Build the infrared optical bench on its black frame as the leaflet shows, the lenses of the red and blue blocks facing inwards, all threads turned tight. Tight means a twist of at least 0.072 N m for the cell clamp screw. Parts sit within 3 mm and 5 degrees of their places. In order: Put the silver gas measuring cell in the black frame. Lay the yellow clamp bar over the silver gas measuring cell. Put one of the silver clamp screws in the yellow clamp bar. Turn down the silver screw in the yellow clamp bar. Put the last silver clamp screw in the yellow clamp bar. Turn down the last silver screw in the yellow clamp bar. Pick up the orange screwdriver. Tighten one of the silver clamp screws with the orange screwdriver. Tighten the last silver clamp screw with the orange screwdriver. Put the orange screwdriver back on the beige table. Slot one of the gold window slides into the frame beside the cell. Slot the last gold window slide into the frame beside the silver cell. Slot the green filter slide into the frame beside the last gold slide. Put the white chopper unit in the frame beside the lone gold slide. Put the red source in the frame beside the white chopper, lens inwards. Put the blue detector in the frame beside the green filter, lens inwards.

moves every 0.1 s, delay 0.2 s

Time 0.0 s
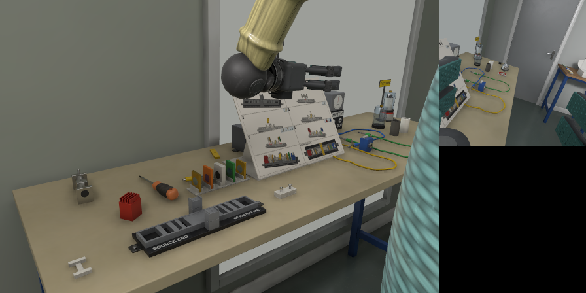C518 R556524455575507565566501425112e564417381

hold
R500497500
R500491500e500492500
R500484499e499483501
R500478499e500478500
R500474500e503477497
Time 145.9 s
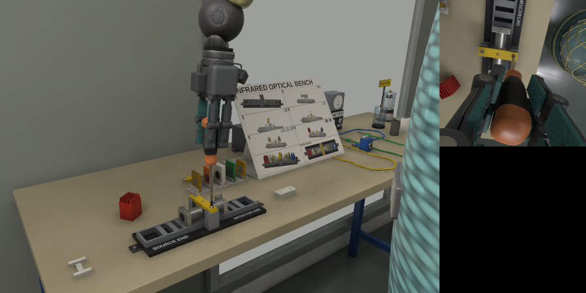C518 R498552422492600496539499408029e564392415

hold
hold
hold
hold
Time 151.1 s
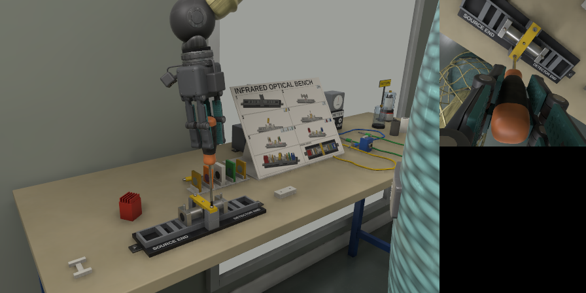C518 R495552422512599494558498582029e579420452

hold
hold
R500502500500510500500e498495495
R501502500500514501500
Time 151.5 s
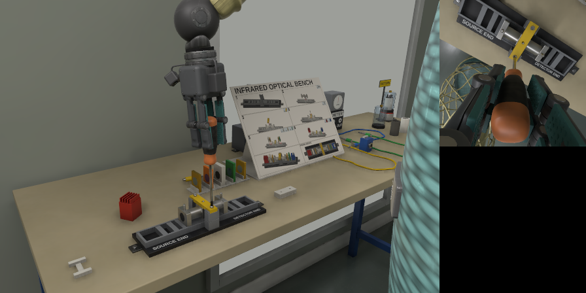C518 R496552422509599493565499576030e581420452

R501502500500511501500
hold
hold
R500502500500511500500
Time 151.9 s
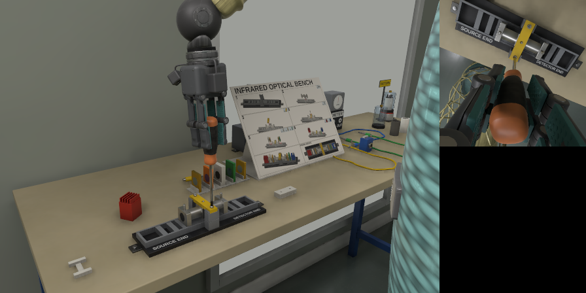C518 R496552422508599492573500568030e581418450

R501502501500520500500
R502502499499529500500
R502502499498535500500
R502502500499532500500
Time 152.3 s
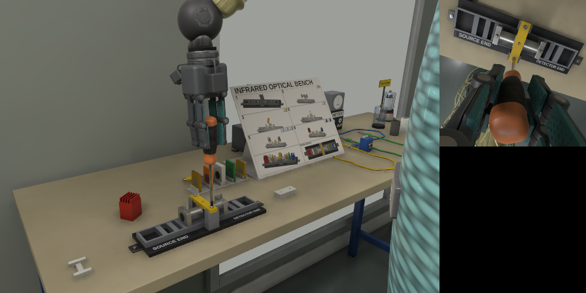C518 R496552423506600492581499559031e581416448

R502501500500525500500
R501501500500515500500
R500501499
R500501499500504500500
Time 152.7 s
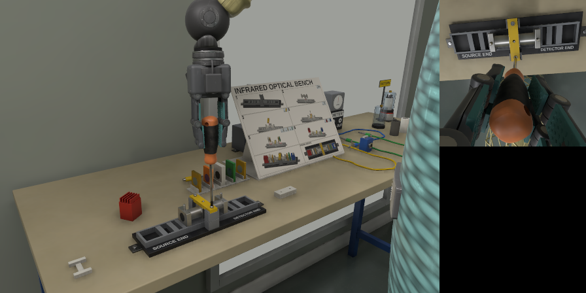C518 R497552423502599489598501521031e581411444

hold
hold
R500501498501514500500
R500501498502528500500
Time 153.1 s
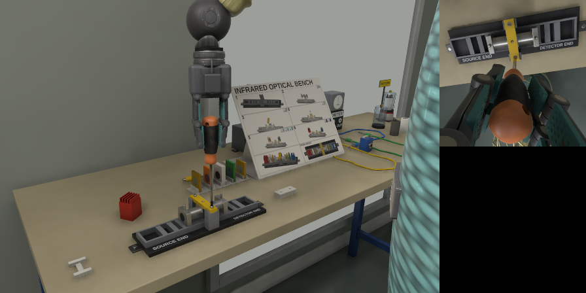C518 R497552423501599489599501517031e580410443

R501502497501541499500e479473467
R501502497500549500500
R501501497499553501500
R501501498499554501500
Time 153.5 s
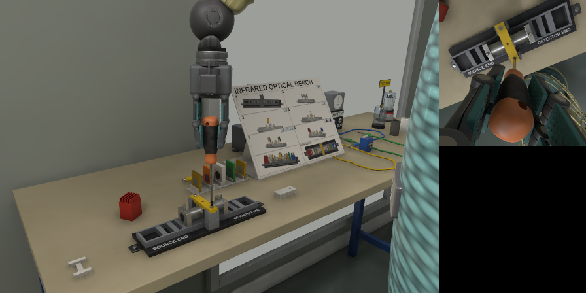C518 R497552423499600492599500483031e575403435

R502501500499554500500
R501501498500551500500
R500501498500543500500e474488467
R500501498500533499500
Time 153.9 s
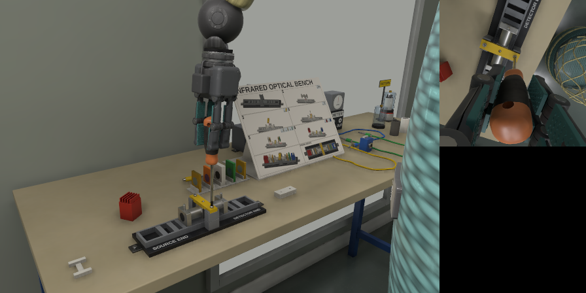C518 R498552422492600495558500419031e565393417

R500501500500518499500e489497488
R500501500500508500500
R500501500
hold
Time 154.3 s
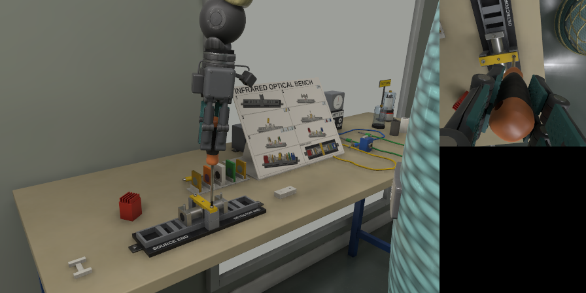C518 R498552421491600499516501401030e557389407

R499501500500504500500
R498501500500508499500
R497502500500512498500
R498502499500509499500
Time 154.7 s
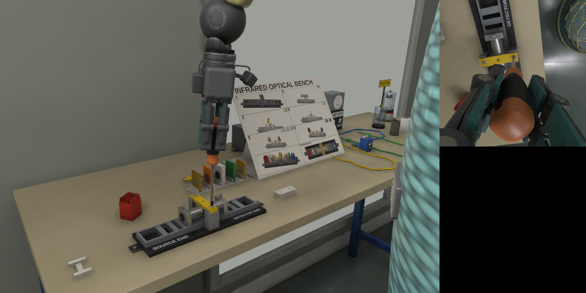C518 R498552421491600499515500401030e557389407

R499501499500504500500
hold
hold
R500502499500497500500
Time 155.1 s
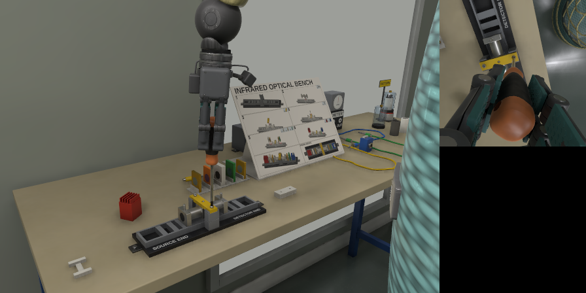C518 R497552421493600500505500400030e554389404

R499501499500493500500
R500495499501487500500
R500489500501480500500
R501490500501470499500
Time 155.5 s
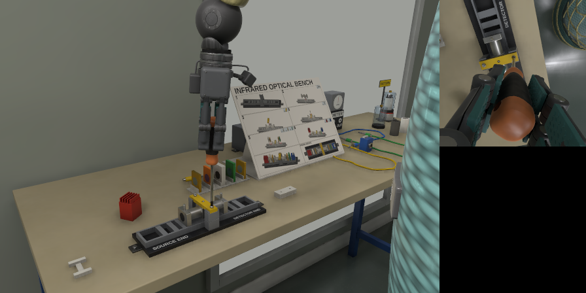C518 R497552421493600500509500400029e555389405

R501495500502461498500
R499499500503457499500
R498500500503457499500
R500500499502457498500
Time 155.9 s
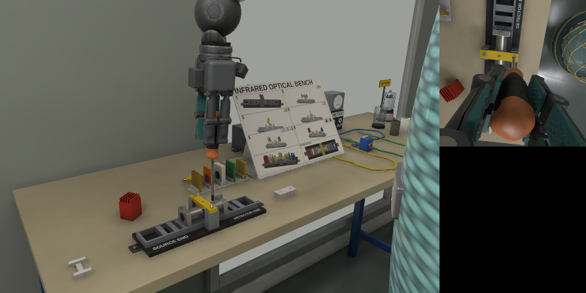C518 R498549421495600499550502413029e563390411

R501499499502457498500
R501499500501457499500
R500500500501458498500e518519529
R500500500501458498500
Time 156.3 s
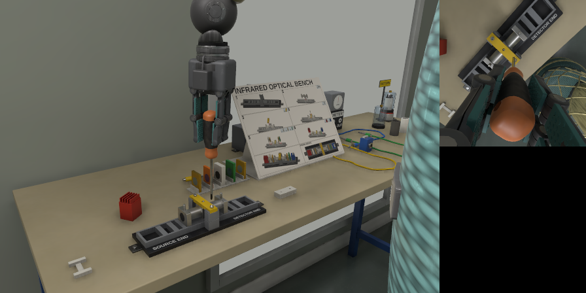C518 R497549421497600500593503463029e571395424

R500500499501457498500
R500499499500457498500
R500499500500457498500
R500500500499457498500
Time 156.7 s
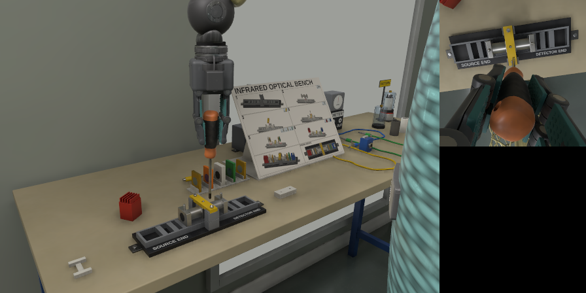C518 R497549421500600501596500527029e579404437

R500500499499458498500e509520520
R500499499499457498500
R500499499499457498500
R500500499499457498500
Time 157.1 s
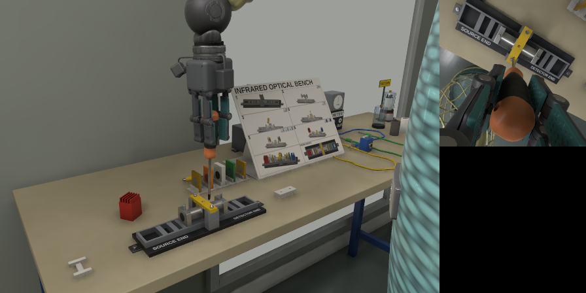C518 R497549422502600501559498580029e584414447

R500500500499459498500
R500502500498465498500
R499504499499474499500
R500503499500487499500
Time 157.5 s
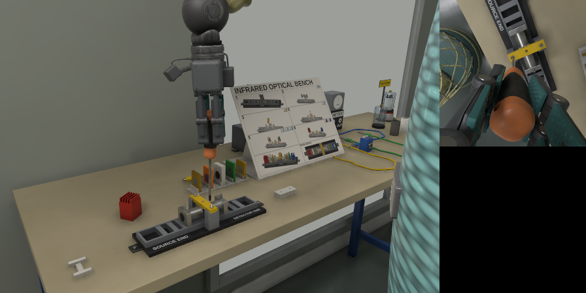C518 R497549422505600502499498600029e587423454

R500500499500496500500
hold
hold
R499502499500500499500
